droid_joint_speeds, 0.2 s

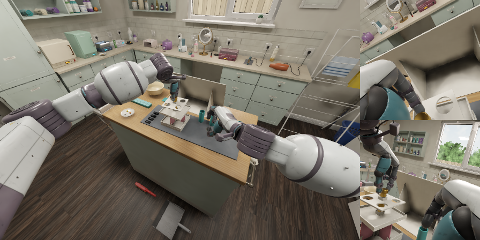R joints 48 62 -55 140 8 -61 88, 574 -131 212, 43 36 -83, 90 -8 44, 20, tips 24 30 133, 25 86 135, 9 55 93. L joints 84 32 -71 93 48 -73 48, 802 33 217, 3 -2 -100, -98 20 -3, 10, tips 17 -38 153, 26 -80 155, 9 -55 87. Torso joints 553. Base. Head 0 43. Camera 132 0 648, 73 0 -68, 0 -100 0

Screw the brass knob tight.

[0.00, 0.00, 0.00, 0.00, 0.00, 0.00, 0.00, 0.83, 0.000, 0.000, 0.000, 0.000, 0.000, 0.000, 0.000, 0.000, 0.000, 0.00, 0.00, 0.00, 0.00, 0.00, 0.00, 0.00, 1.00, -0.013, -0.018, 0.000, 0.022, 0.011, 0.001, 0.000, 0.000, 0.000, 0.000, 0.000, 0.000, 0.00, 0.00, 0.00]
